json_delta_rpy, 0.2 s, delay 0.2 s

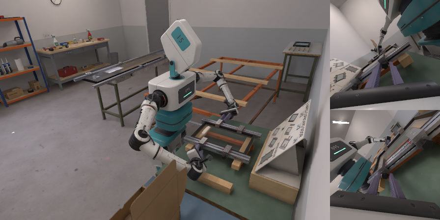R 337 -191 98, -36 90 -23, 55 0 -84, 31. L 330 173 94, 1 -100 0, -88 -1 -48, 31. Base. Camera 772 -1075 880, -53 71 -47, 81 58 -5

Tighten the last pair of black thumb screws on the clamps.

{"right": {"position": {"x": 0.1, "y": 0.7, "z": 0.9}, "rotation": {"roll": 0.6, "pitch": -23.8, "yaw": -0.1}}, "left": {"position": {"x": 0.8, "y": 0.1, "z": 0.3}, "rotation": {"roll": -0.2, "pitch": 23.6, "yaw": 0.0}}}
